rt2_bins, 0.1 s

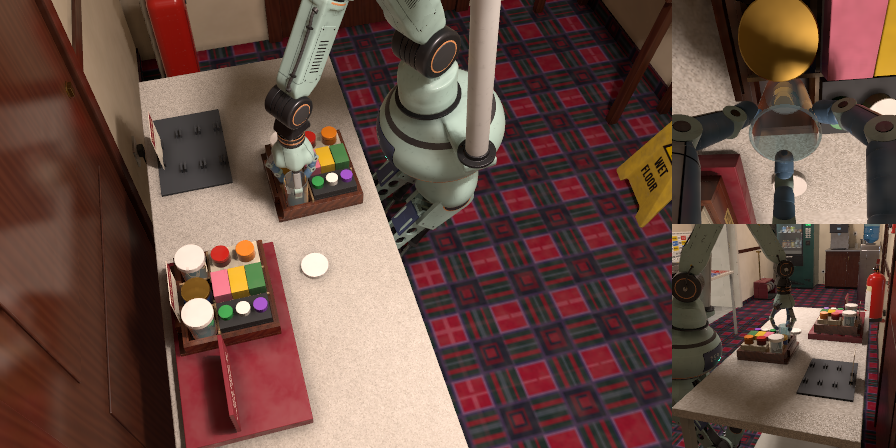R 320 160 96, 0 -1 -100, -85 53 -1, 50, tips 0 -32 146, 30 17 146, -29 17 146. Base. Camera 432 1053 1260, -13 -54 -83, -97 23 0

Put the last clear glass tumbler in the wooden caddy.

0 128 128 126 128 128 128 191 128 128 128 128 128 128 128 128 128 128 128 128
